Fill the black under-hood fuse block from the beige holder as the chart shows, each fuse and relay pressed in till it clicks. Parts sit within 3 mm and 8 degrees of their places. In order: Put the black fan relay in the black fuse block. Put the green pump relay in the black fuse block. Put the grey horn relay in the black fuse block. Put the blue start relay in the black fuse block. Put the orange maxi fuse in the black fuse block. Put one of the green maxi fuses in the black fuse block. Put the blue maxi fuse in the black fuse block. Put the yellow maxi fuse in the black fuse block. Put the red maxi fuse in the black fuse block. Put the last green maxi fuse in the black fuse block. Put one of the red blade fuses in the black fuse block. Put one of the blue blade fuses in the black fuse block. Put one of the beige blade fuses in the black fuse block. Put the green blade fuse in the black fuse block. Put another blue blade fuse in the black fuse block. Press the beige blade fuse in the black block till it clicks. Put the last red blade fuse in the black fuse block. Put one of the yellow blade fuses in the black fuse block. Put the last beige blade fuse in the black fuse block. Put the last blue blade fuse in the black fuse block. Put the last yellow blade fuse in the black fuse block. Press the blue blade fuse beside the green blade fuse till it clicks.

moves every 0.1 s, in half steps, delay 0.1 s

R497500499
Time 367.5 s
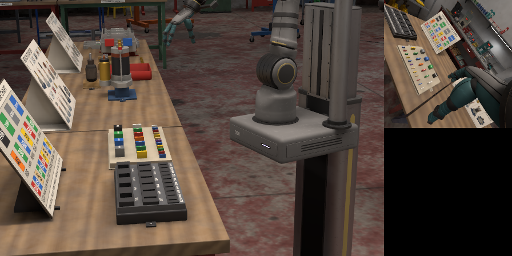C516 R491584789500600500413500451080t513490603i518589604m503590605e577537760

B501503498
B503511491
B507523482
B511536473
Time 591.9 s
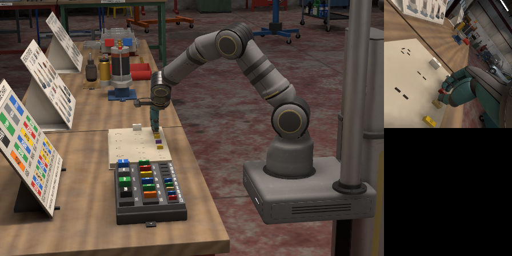C516 R470651760499600507487493599012t513527605i520552606m506552605e530568690

Rt500505500i500493500m500495500
Rm500495500
Rt500504499i499497499m499498499
Rt501511495i498495497m499497497
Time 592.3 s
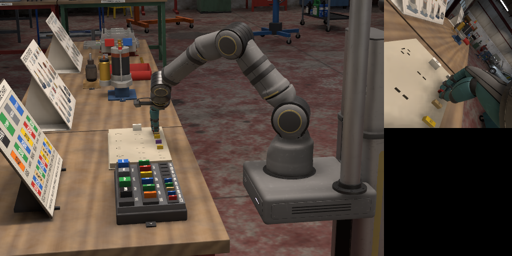C516 R470651760499600507487493599002t513531605i521546606m506546606e530568690

Rt502518492i498493496m499494496
Rt502519492i498491496m499493496
Rt502517493
Rm500492496
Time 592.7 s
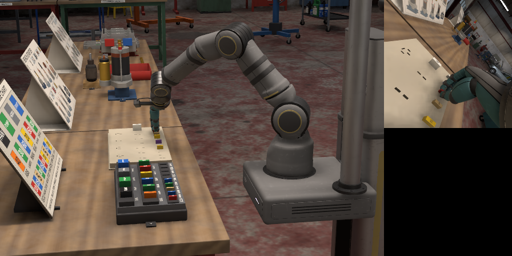C516 R470651760499600507487493599000t513533604i520546605m505547605e530568690

hold
hold
R500490500
R500480500
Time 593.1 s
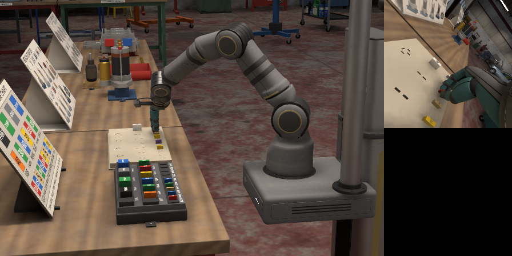C516 R470651760499600507487493599000t512533604i520545606m506546605e530568690

R500458496
R501442484
R504432452
R509436418
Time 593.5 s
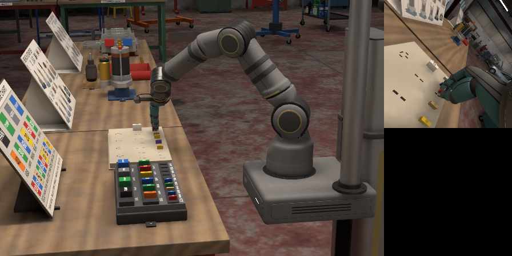C516 R470647760499600507487493599000t512533604i520545606m506546605e532566689

R514452384500502500500
R516472363
R517488348
R519496343499502498500
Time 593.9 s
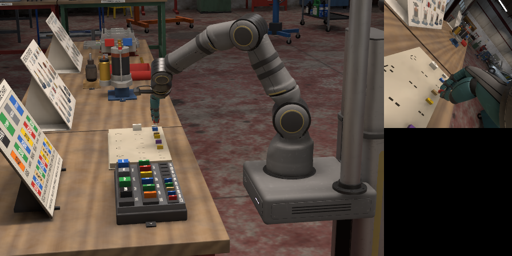C516 R471639746499600508487492599000t512533604i520545606m506546605e541560683

R521498342
R520500340499502498500
R521500342
R518500341499502498500
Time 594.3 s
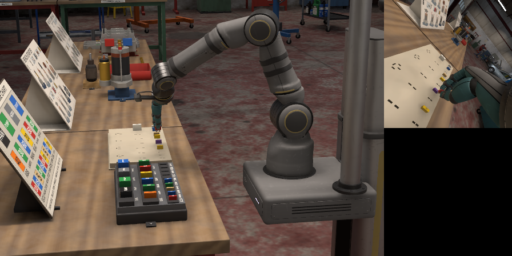C516 R474638722499600507488492599000t512533604i520545605m506546605e548557678

R518500341
R518500341499504498500
R520500340t503517493
R520502340
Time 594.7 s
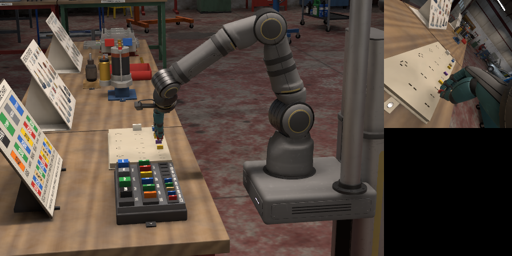C516 R477638698499600507489492599000t512533604i520545605m506546605e552556674

R520502340
R518502341497502499500
R519500343
R519500343e467520459
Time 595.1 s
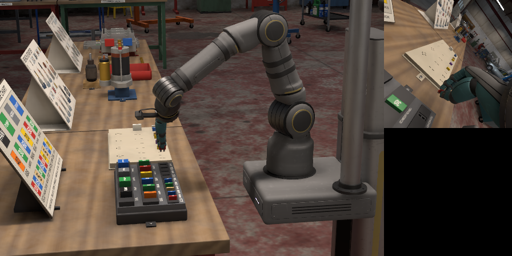C516 R479638674499600507490492599000t513533604i520545606m506546605e550557669

R520502349500502500500
R518504357
R515510379500502500500
R510516404
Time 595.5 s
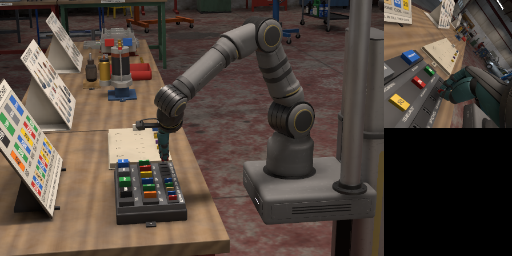C516 R482638650499600508491492599000t513533604i520545606m506546605e545560663

R507524440
R504528469
R502524490
R501516497
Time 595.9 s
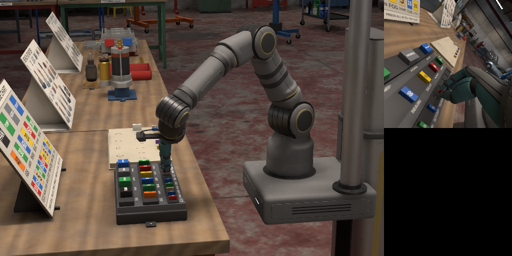C516 R483641638499600508492492599000t513533604i520545606m506546605e541564657

hold
hold
hold
hold
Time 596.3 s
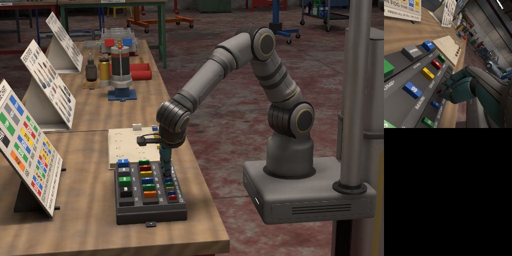C516 R484643638499600507492493599000t513533604i520545606m506546605e540564657

hold
hold
R497500504
hold
Rt504516493
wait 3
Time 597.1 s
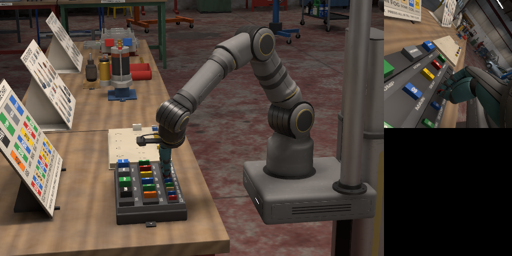C516 R483643638499600507492493599000t514533604i520545606m506546605e540564657

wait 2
R501500502
R501500502502502499500
R501504502
R501506502
hold
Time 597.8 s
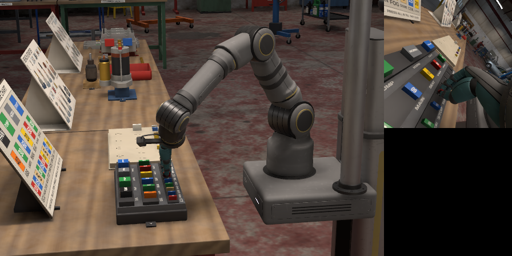C516 R484644638499600508492492599000t514533604i520545606m506546605e540564656

R500504500
hold
hold
hold
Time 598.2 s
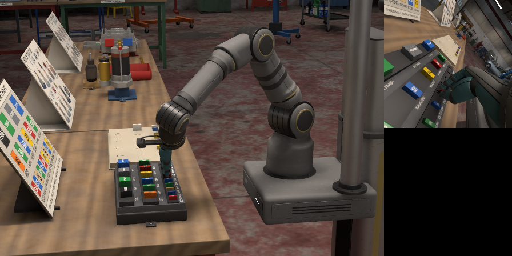C516 R484644638500600508493492599000t514533604i520545606m506546605e540565656

R499504503
R499508503
R499512503
R498514501
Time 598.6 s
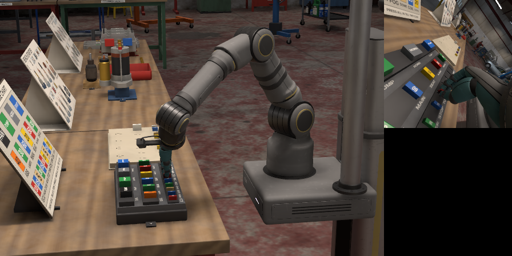C516 R484644638500600508493492599000t514533604i520545606m506546605e540565656

R500516500t502516494i497490496
R500518500
hold
hold
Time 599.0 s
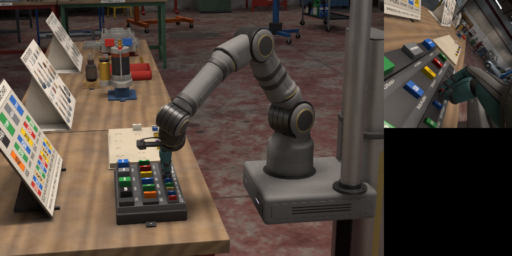C516 R484645638499600508493492599000t513533604i520545606m506546604e540565656

R499502503
R499496503
R499494503
Rt502517493i499491496
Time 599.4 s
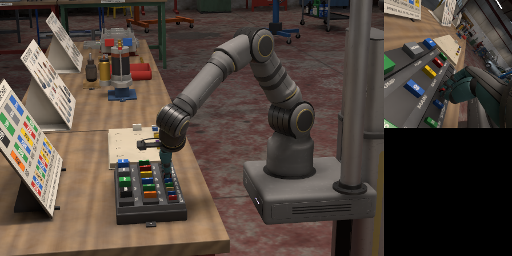C516 R484646638499600508492492599000t513533604i519545606m506546605e540565656

hold
hold
hold
hold
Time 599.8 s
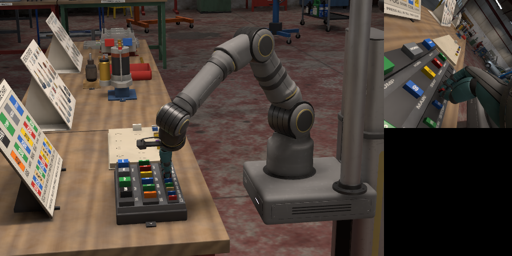C516 R484645638500600508493492599000t513533604i521545605m506546605e540565656

R498500501
R498502501
R498504501
R498508501
hold
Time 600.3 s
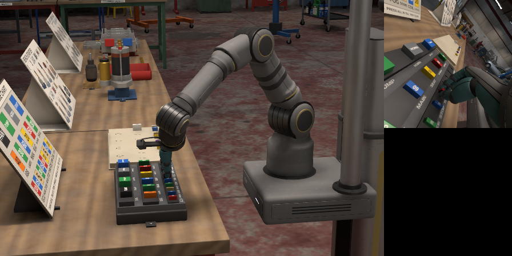C516 R484645638500600508493492599000t513533604i521545605m506546605e540565656

R498508501
R500504500
R498502501
hold
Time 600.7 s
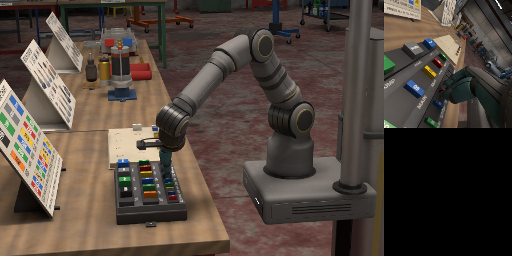C516 R484646638500600508493492599000t513533604i521545605m506546605e539565656

hold
R498500501
R499496503
R499496503493500499500
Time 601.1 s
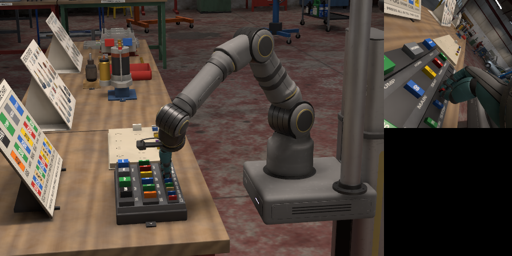C516 R484645638500600508493492599000t513533604i521545605m506546605e539565656

R499496503487500498500
R499498503487500498500
R499500503
R499504503
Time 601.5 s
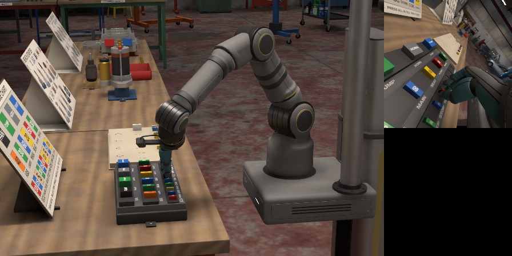C516 R484645638500600504493496600000t513533604i521545605m506546605e540564657

R500506500
R500508500
R500510500
hold
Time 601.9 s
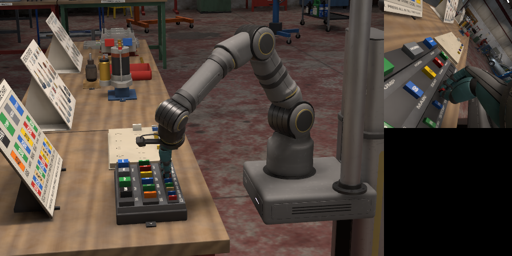C516 R484645638501600502493498600000t513533604i521545605m506546605e540564657

hold
hold
hold
hold
R500504500507500501500
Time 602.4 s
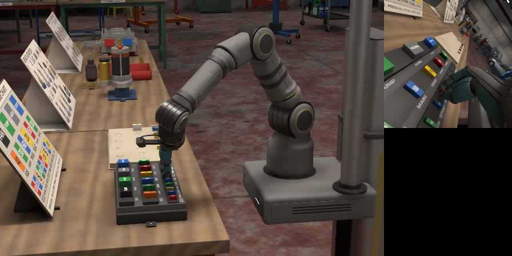C516 R484646638500600502493498600000t513533604i521545605m506546605e540564657

R499504498514500501500
R499504498514500501500t503517493i497490496
R499506498
R500508500
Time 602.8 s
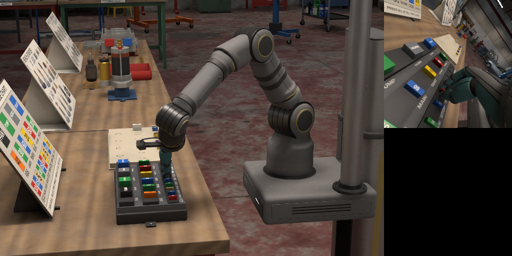C516 R484646638500600508493492599000t513533604i520545605m506546605e540565656

R498510501
hold
hold
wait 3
R498504501
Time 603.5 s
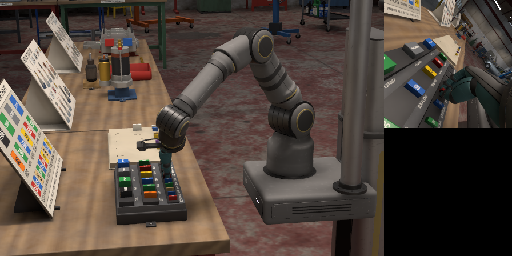C516 R484646638499600509493491599000t513533604i520545605m506546605e539565655

R498500501
hold
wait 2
Rt503513495i498492497m499494497
Rt501504499i499497499m500498499
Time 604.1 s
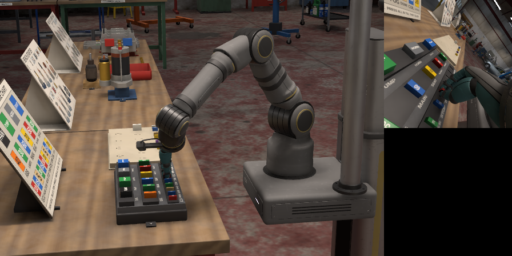C516 R484646638500600509493491599000t513533604i520545605m506546605e539565655

Rt500499500i500501500m500501500
Rt500499500i500501500m500501500
Rt500499500i500502500m500502500
Rt500498500i500502500m500502500
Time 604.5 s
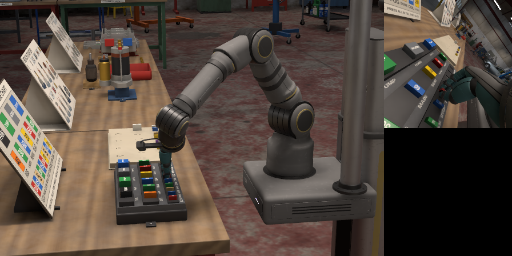C516 R484646638500600509493491599003t513532604i520547606m506548605e539565655

Rt500495500i500506500m500505500
Rt500493500
Rt500492500m499503500
R501500502t499493500
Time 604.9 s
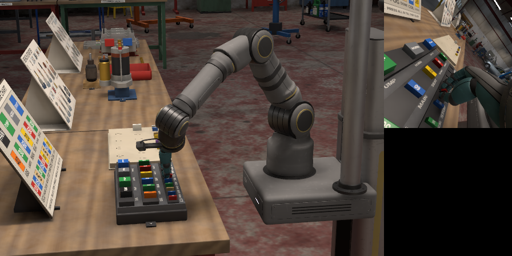C516 R484646638500600509493491599010t513529604i520552606m506552605e539565655

Rt499494501
hold
hold
R498498501i500499500
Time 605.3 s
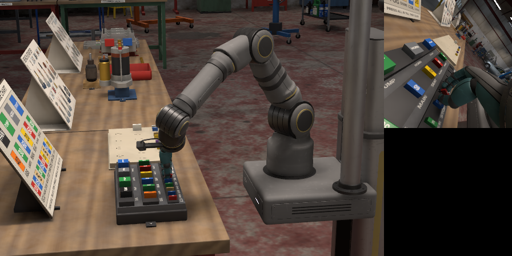C516 R484646638500600509493491599016t513525604i520553606m505553605e539565655

R498494501500498500500
R498486501498494501500t499498501
R499480503496488502500
R501480502496488500500t499500500
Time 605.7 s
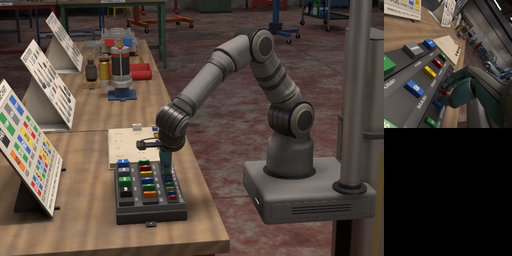C516 R484645638500600509492491599017t513523605i520552606m505553605e540565656

R499484503t500503500
R499490503
hold
hold
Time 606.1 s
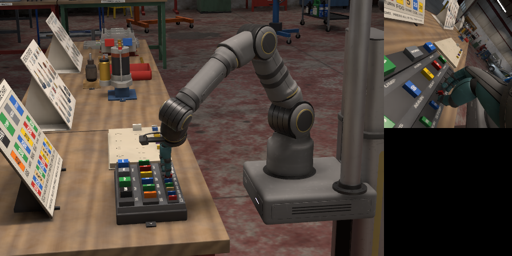C516 R484642638499600507487493599016t512524605i520552606m505553605e542563657

hold
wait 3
R503500501501502511500
R507500501500504522500
R512502501502504533500
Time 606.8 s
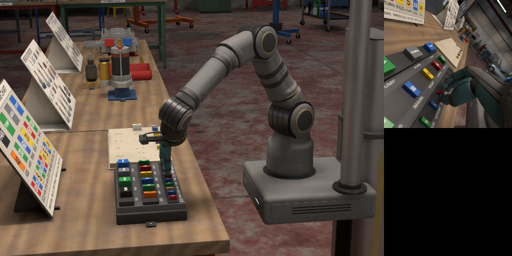C516 R484642638498600507487493599015t512525605i520552606m505553605e542563657

R513502502502504538500
R513502502502504538500
R513502502501504536500
R508506503501504527500
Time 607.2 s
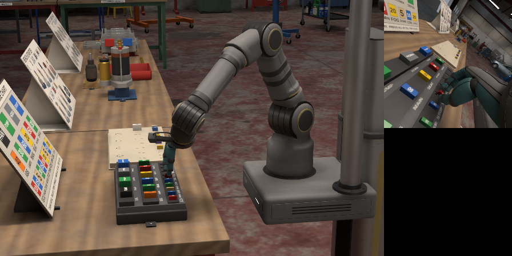C516 R485642638481598508491490599015t512525605i520552606m505553605e546561658

R503510501
R498510501
R496508502
hold
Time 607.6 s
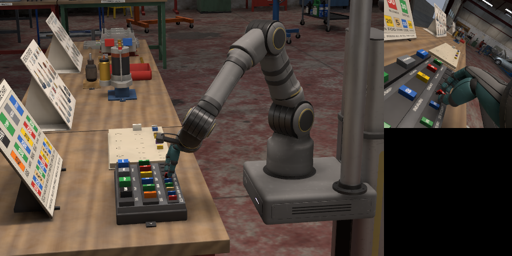C516 R485644638470595509494488599015t512525605i520552606m505553605e547561657

hold
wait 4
Rt500507499i500494499m500496500
R498500501
Ri500494500m500496501
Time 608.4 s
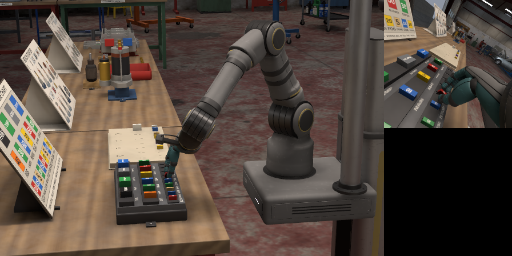C516 R485644638470595509494488599013t512526605i520551606m505552605e547561657

Rt500504500i500496500m500495500
Rt500503500i500495500m500495500
Rt500499500i499499500
Rt501506498i499497499m500498499
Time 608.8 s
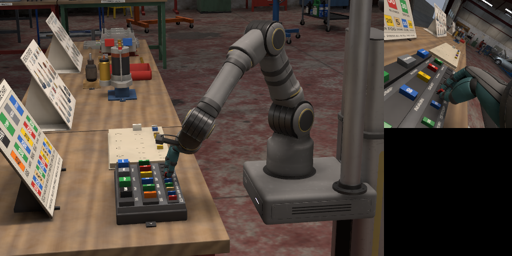C516 R485644638470595509494488599003t512531605i521545606m506547606e547561657

Rt502514495i498494497m499496497
Rt502519492i498492496m499494496
hold
Rt502517493i498491496m500492496
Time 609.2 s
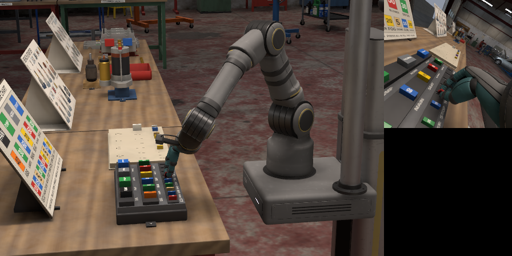C516 R485644638470595509494488599000t513532604i520545605m505546605e547561657

hold
hold
hold
R501496502
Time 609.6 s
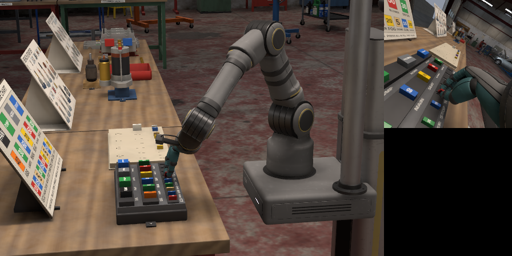C516 R485644638470595509494488599000t512533604i521545605m506547605e547561657

R501494502
R498492501500500491500
R496492500500498482500
R491494500500498475500
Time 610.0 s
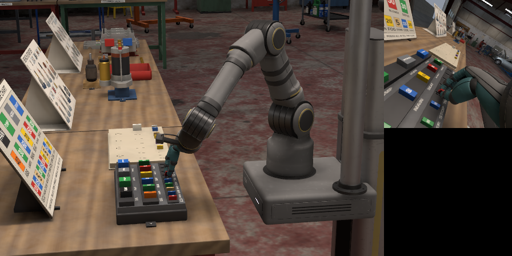C516 R485644638470595509494488599000t513533604i521545605m506547605e547561657

R490496503500498470500
R489496501499498469500
R489498501499498469500
R489498501498498470500
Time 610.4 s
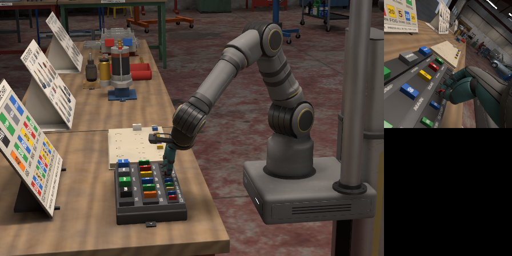C516 R485643638484598509491489599000t513533604i521545605m506547605e545562657

R489500501498498471500
hold
R495502503500498487500
hold
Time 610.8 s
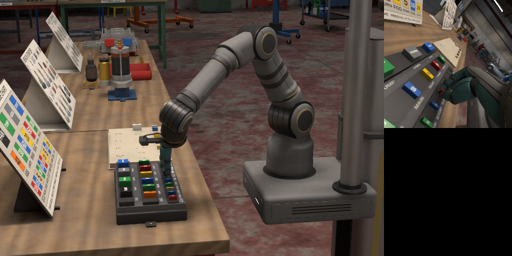C516 R484643638499600508489492599000t513533604i521545605m506547605e541564656

hold
R498500501500500500500
hold
hold
hold
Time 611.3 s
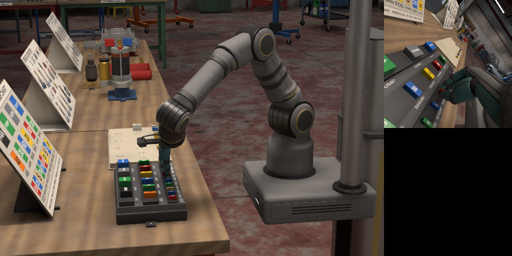C516 R483643638501600508488492599000t513533604i521545605m506547605e541564656

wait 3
R501500502497514499500
R501500502494526497500
R501502502494528497500t503516493i497491497
R499504503
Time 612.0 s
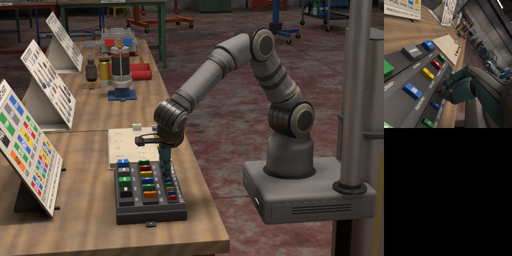C516 R484643638502600507495493600000t513533604i521545605m506547605e540565656

hold
R501502502
hold
R501500502
hold
